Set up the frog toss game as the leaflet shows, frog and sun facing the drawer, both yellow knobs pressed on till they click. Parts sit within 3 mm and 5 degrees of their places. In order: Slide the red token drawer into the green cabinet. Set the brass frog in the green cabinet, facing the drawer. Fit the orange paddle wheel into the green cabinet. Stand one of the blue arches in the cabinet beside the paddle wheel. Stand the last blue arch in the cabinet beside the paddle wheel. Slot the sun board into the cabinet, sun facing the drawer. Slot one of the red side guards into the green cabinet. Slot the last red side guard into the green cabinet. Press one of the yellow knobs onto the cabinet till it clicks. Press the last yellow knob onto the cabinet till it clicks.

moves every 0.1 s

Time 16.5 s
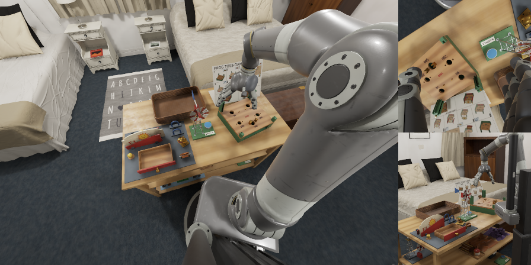C559 R549629369500600500403500525152t500408676i530590678m500590678r470590678e548527276

Rt500501500i500499500m500499500r500499500
R497502495t500509500i500491500m500491500r500491500
R493506487500498500500t500505502i500498501m500498501r500498501
R486510475500497500500t500514504i500493502m500493502r500493502
R479514464500496500500t500502499i500497499m500497499r500497499
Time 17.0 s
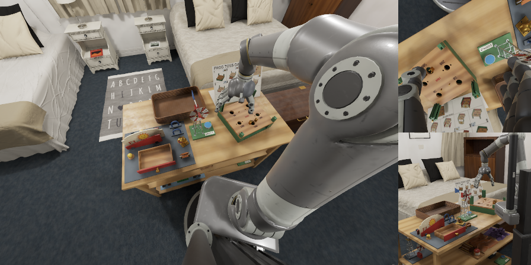C559 R544633361500600500402500522144t500417679i530584680m500584680r470584680e547526272

R474518456500495500500t500500498i500498499m500498499r500498499
R471520451500495500500t500497497i500500498m500500498r500500498
R471521449500495500500t500500498
R471521449499494500500t500512503i500493502m500493502r500493502
R469522450499494500500t500502500i500498500m500498500r500498500
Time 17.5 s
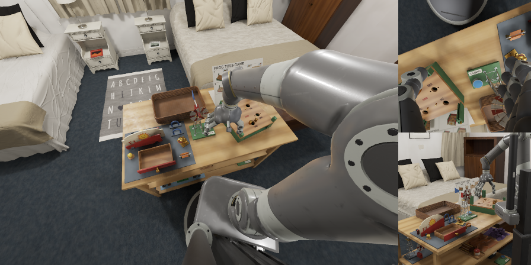C559 R528645334501600500401501512136t500421677i530580679m500580679r470580679e542523253

R466523453500494501500t500510502i500494501m500494501r500494501
R462523456500494501500t500497499i500502499m500502499r500502499
R459524461499494500500t500507501i500497501m500497501r500497501
R454525468499493500500t500494498i500503499m500503499r500503499
R449526475499493501500
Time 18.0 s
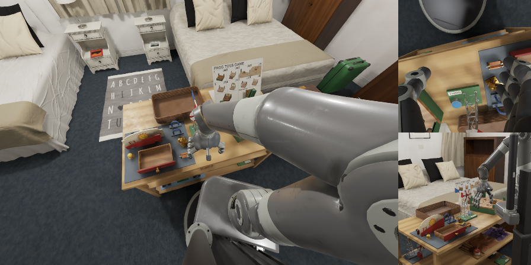C559 R505658313501600501400501499132t500423677i530578679m500578679r470578679e540523247

R446526482499493502500
R444526489499493501500
R441525498500493501500
R440524505500494502500
R440522509500494502500
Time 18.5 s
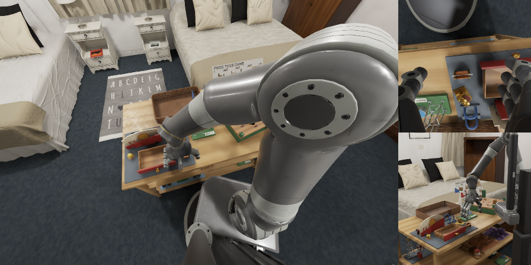C559 R474672310501600500401501487139t500418676i530580678m500580678r470580678e531527275

R441522513500494501500
R441522515500494501500
R442522516500495501500
R445521516501495501500
R450519515501495501500
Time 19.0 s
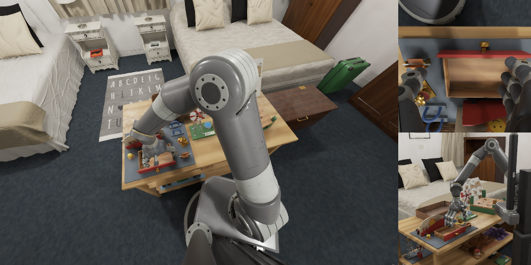C559 R443684317501600499403501476139t500418676i530580678m500580678r470580678e511543297

R460515512501496502500
R472511510501497502500
R484506507
hold
hold
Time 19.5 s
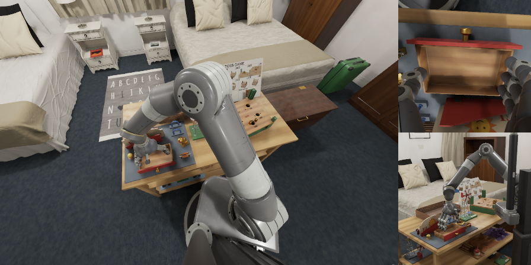C559 R432688320500600500404500473139t500418676i530580678m500580678r470580678e502551302

hold
R500500501500500500500
R500500500
R500501500
R500508500
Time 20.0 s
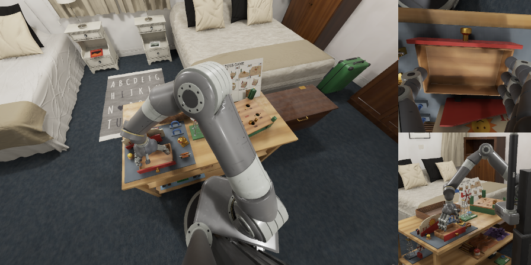C559 R432689320500600500404500473139t500418676i530580678m500580678r470580678e502552302

R500517501
R500523501
R500524500
R501521499
R500515500t500496500i500504500m500504500r500504500
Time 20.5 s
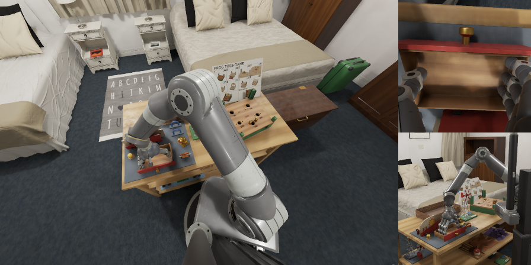C559 R432700320500600500404500473139t500418676i530580678m500580678r470580678e497558305

R500508500t500493501i500507501m500507501r500507501
hold
Rt500494500i500506500m500506500r500506500
R501499500t500494499i500505499m500505499r500505499
Rt500492498i500506499m500505499
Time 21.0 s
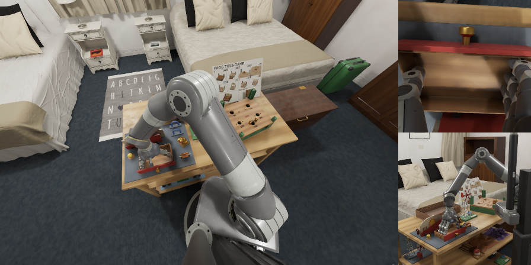C559 R432702320500600500404500473150t500414678i530587679m500587679r470587679e496559306

Rt500491497i500506498m500506498r500506498
Rt500489496
Rt500488495i500507497m500507498r500507498
Rt500487494m500507497r500507497
Rt500485492i500508496m500508496r500508496
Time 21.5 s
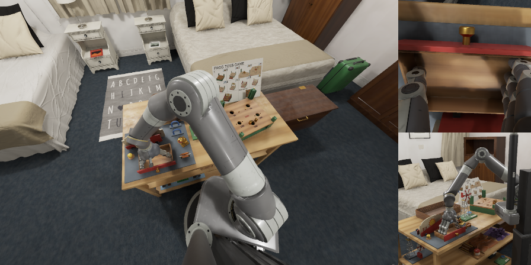C559 R432702320500600500404500473150t500414680i530587680m500587680r470587680e496559306

R500498500t500484491i500509496
R500489500t500483491m500509496r500509496
R503479500t500482490i500510496m500510496r500509496
R512469502500499500500t500481490i500510495r500510496
R522466504t500479489i500511495m500510495r500510496
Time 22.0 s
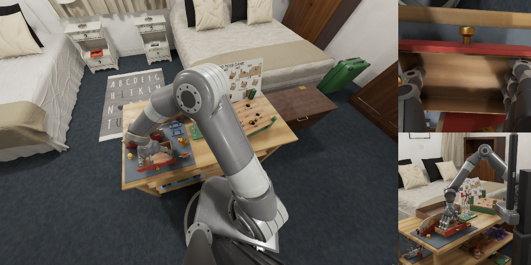C559 R435691321500600500404500472151t500414678i530588679m500588679r470588679e501553304

R534468505500499500500t500478489m500511495r500511496
R545473507t500477489i500512495
R550479508500499500500t500476488m500512495r500512495
R551483509500498499500t500475487i500513494r500512494
R552486508m500513494r500513494
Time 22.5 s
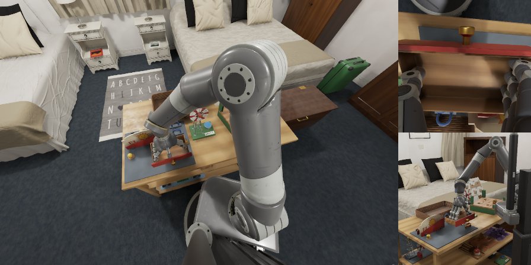C559 R461679325500600501405500469151t500414677i530587679m500587679r470587680e520539296

R552487508499499499500t500475488i500514494m500514494
R552489508499499499500i500515493r500514493
R553490509500499499500t500476488m500515493r500515493
R553491508500498499500i500516493m500516493
R553491508t500475487r500516493
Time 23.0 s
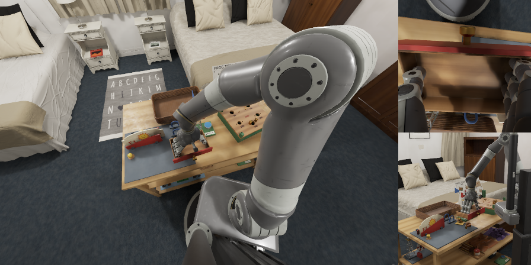C559 R490674329500600500406500466151t500415679i530589679m500589679r470589679e537531286

R553492509500499499500t500474486i500516492m500516492
R553493509500499499500t500473485r500515492
R553494508500499499500t500472485i500516492
R553494508500498499500t500471485
R553494509r500515493
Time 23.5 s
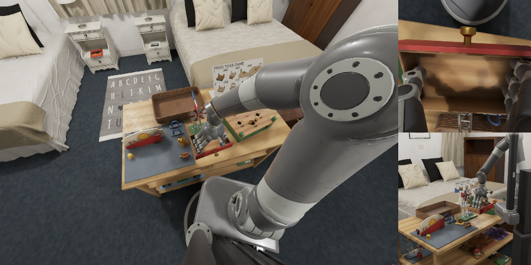C559 R520670334500600501407500464151t500415678i530589678m500589678r470589678e546527275

R553494509500499499500t500471485m500516493
R553495508500499499500i500517493r500516493
R553496508500499499500t500470484m500516492
R553496509500499499500i500517492
R553496509500498499500t500469484
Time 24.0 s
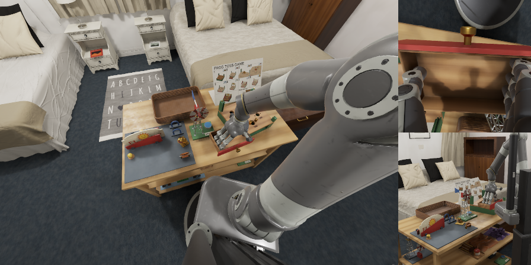C559 R549668339500600500408500461151t500416678i530590679m500590678r470590678e552526272

R553497508m500516492
R554498508500499499500t500469483r500516492
R554499509500499499500t500469483i500518491m500517492r500517492
R553500509500499499500t500468482i500518490
R553501508500499499500t500467482m500518492
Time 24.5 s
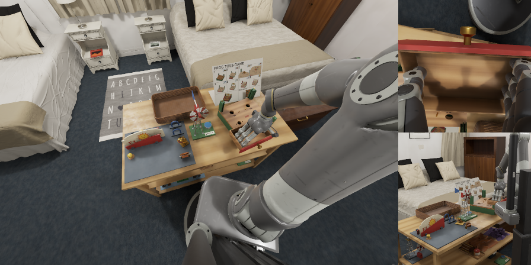C559 R579668343500600500409500458151t500416679i530589679m500589678r470590679e562528275

R553503508500498499500m500518491r500517491
R552506509t500466481i500518490
R552509508501499499500i500519490r500518491
R548515508501499499500t500466480
R541522506500499499500t500465479i500520490m500519490r500519491
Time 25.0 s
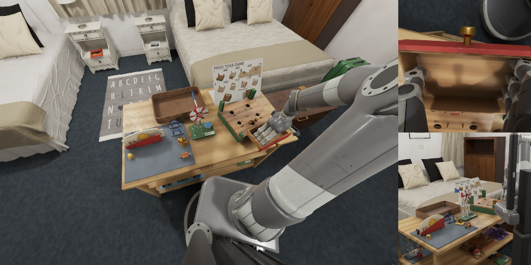C559 R607674347501600500410501456151t500415679i530589678m500589679r470589679e577535281

R525530504m500519490
R511537502t500464479
R503541501i500520490m500519490r500519490
R499541501t500463478m500520490
R498533500
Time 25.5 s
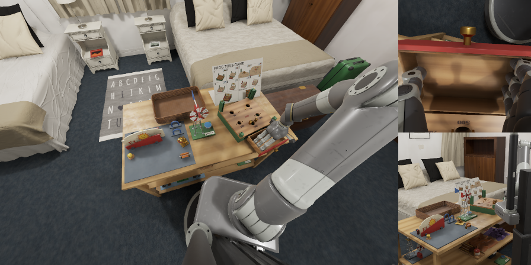C559 R612695348501600500410501456151t500415678i530589678m500589678r470589679e589546292

R498521500i500521490
R499509500t500463479r500520490
R499502500m500520490
Rt500464480
Rm500521490
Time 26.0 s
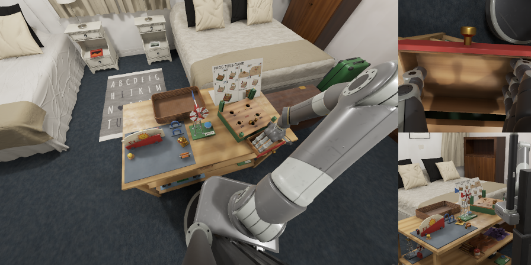C559 R612700348501600500410501456151t500416679i530590678m500590678r470590678e591549296

Ri500521489r500520489
hold
R499499501
R497499506501499500500
R495499511i500521489
R493500516t500463479e492502510
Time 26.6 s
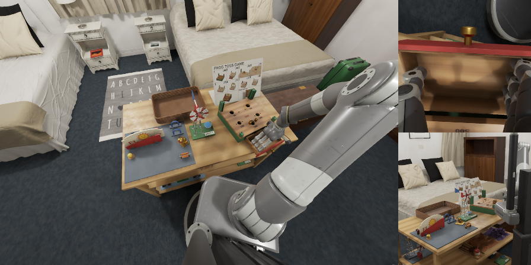C559 R611699351501600501411502455151t500416679i530590678m500590679r470590678e591550296

R491500519e492504512
R490501518501500500500m500520489r500520490
R492502515503500501500t500463478
R495503509506500503500t500462478
R498503504508500504500i500521489m500520489
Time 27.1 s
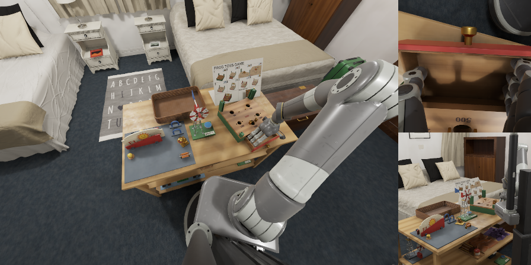C559 R607701359499600506411502455151t500417679i530591678m500591678r470591678e590552300

hold
R500499499502500501500
Rt500462477
Rt500461477
Rt500482491i500505496m500505496r500504497
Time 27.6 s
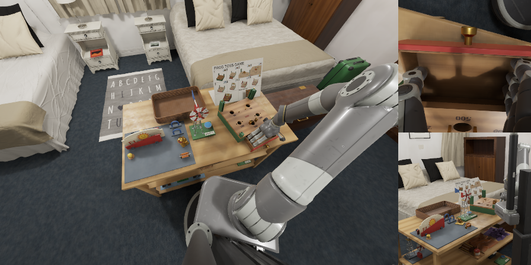C559 R607701360497599511411502455151t500417678i530591678m500591678r470591678e593552297

R500500500t500494496i500492499m500492499r500492499
Rt500498497i500495500m500496500r500496500
Rt500502499i500495500m500494500r500495500
Rt500504500i500496501m500495501r500495501
Rt500500501i500499501m500498501r500498501
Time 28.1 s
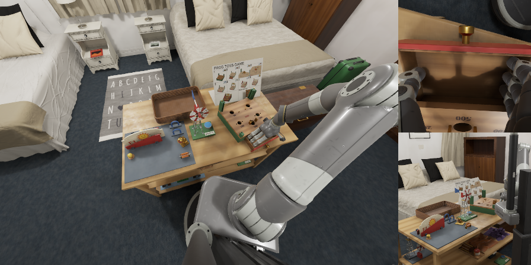C559 R607701360497599510411502455143t500415676i530583678m500582678r470583678e593552297

Rt500513504i500492502m500493502r500492502
Rt500502500i500498500m500499500r500498500
Rt500509502i500495501m500495501r500495501
Rt500519503i500491502m500489502r500490502
R500497500t500502498i500497499m500497499r500497499
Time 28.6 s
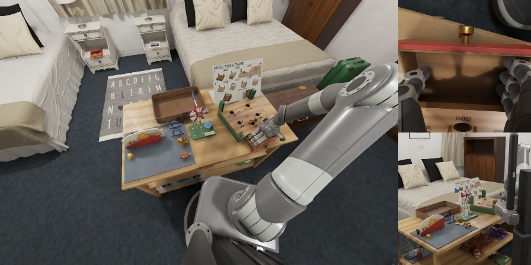C559 R607701360497599510411502455128t500425679i530576680m500576680r470576680e593552297

R500488499t500502498i500501499m500501499r500501499
R501479497t500500498i500500499m500500499r500500499
R502474494499499500500t500496498i500499499m500499499r500499499
R506474489497497499500t500500498m500497499
R512483479493493497500i500497499m500497499r500497499
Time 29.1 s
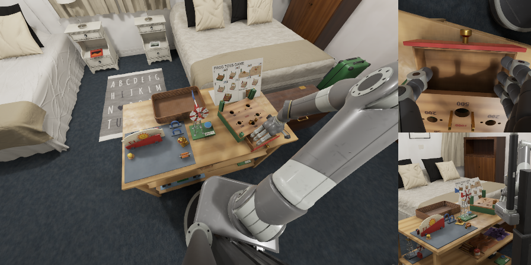C559 R608690357498600509412502453122t500427677i530573679m500572678r470572678e590545291

R517495469489490495500t500501500i500501500m500501500r500501500
R519503466487489495500t500513502i500494501m500494501r500494501
R518509468488490495500t500501500i500498500m500499500r500498500
R511520479491493497500t500508501i500494501m500493501r500494501
R504528491495496498500t500517501i500490501m500489501r500490501
